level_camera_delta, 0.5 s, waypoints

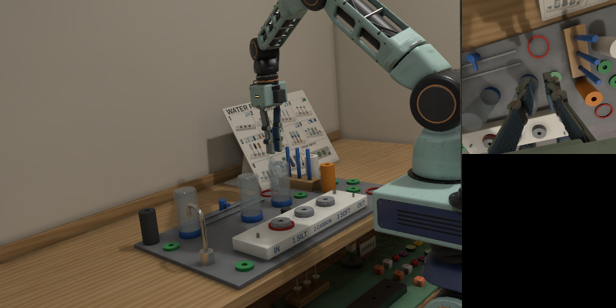R 91 324 1454, 1 100 -1, 73 0 68, 19. Base. Camera 1353, -2 22 97, 99 11 0

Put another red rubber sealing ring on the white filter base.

R500570553501500501500 B500500500
